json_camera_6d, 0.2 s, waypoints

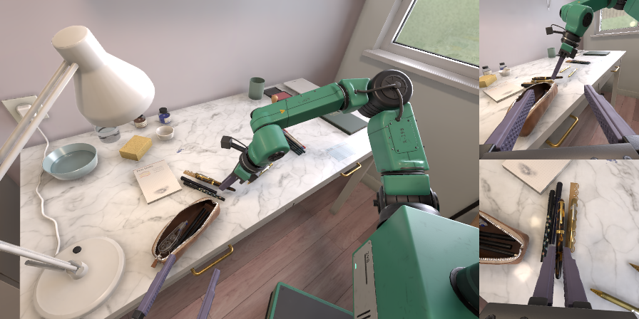R -46 76 643, -51 48 71, 38 -61 69, 10. L -89 208 403, 27 -59 76, 96 24 -15, 80. Camera 539, 8 -73 -68
{"right": {"position": [-0.046, 0.076, 0.643], "rotation": [-0.770, -0.625, -0.131, 0.380, -0.614, 0.692], "gripper": 0.010}, "left": {"position": [-0.089, 0.208, 0.403], "rotation": [0.095, -0.769, -0.632, 0.959, 0.240, -0.148], "gripper": 0.080}}

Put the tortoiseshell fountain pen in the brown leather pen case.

{"right": {"position": [-0.049, 0.064, 0.620], "rotation": [-0.811, -0.545, -0.213, 0.243, -0.644, 0.725], "gripper": 0.000}, "left": {"position": [-0.089, 0.208, 0.402], "rotation": [0.096, -0.769, -0.632, 0.959, 0.241, -0.147], "gripper": 0.080}}
